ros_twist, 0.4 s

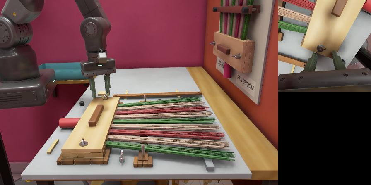R 379 -178 70, 0 0 -100, -95 -30 0, 40. Base. Camera 406 -969 349, 13 93 -34, 99 -15 -4

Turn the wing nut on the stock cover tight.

twist: {linear: {x: 0.007, y: -0.047, z: 0.060}, angular: {x: 0.00, y: 0.01, z: -0.07}}
gripper: {position: 0.023}
cmd_vel: {linear: {x: 0.000, y: 0.000}, angular: {z: 0.000}}
